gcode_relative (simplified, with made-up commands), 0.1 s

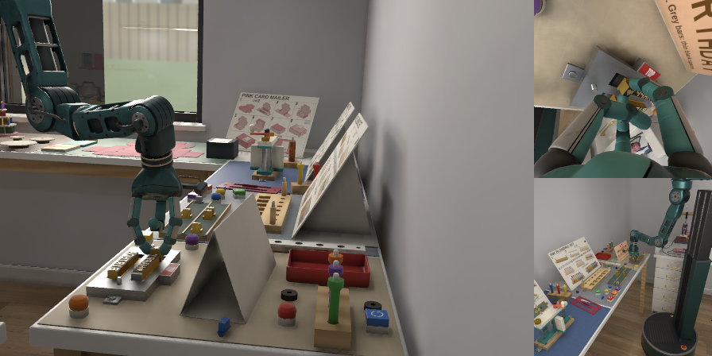R 346 -292 43, -7 -41 -91, -27 -87 41, 26, tips 0 30 107, 17 10 156, -12 7 154. Base. Camera 282 -1251 372, 27 94 -20, 96 -27 4

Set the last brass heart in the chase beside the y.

G91 G1 X0.4 Y0.2 Z-1.9 A0.0 B0.0 C0.0 S10.7
